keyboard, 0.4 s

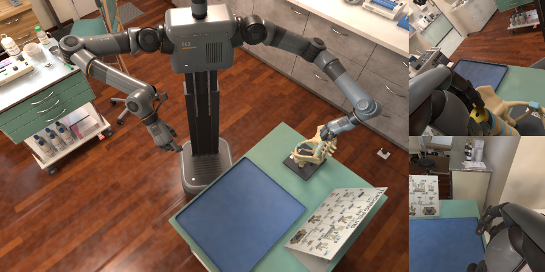R -136 915 605, 43 89 17, 26 6 -96, 28, tips 17 16 108, 27 77 109, 6 43 74, -13 40 67. L 537 1092 744, -4 100 0, 98 4 20, 21, tips 17 -27 123, 25 -65 125, 6 -64 124, -14 -43 56. Base. Camera 1389, -3 82 57, 100 3 0

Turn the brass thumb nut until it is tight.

R> x1 L> a1 f1 w1 q29 z6 thumb 1 6 0 index 0 -4 0 middle 0 -5 0
